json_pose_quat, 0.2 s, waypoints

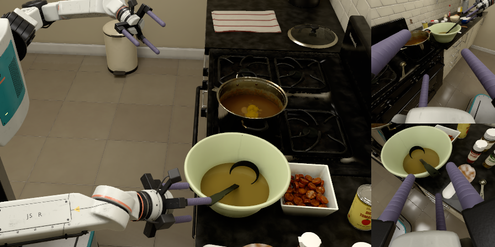R 709 -359 175, 68 53 -50, 72 -37 59, 76. L 533 298 249, 66 -73 -16, -72 -68 13, 116. Camera 722 -1035 989, -4 77 -64, 100 6 1
{"right": {"position": [0.709, -0.359, 0.175], "rotation": [0.019, 0.661, 0.559, 0.501], "gripper": 0.076}, "left": {"position": [0.533, 0.298, 0.249], "rotation": [0.300, 0.716, -0.261, 0.573], "gripper": 0.116}}

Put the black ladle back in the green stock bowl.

{"right": {"position": [0.684, -0.380, 0.204], "rotation": [0.013, 0.661, 0.562, 0.497], "gripper": 0.088}, "left": {"rotation": [0.300, 0.716, -0.261, 0.574]}}
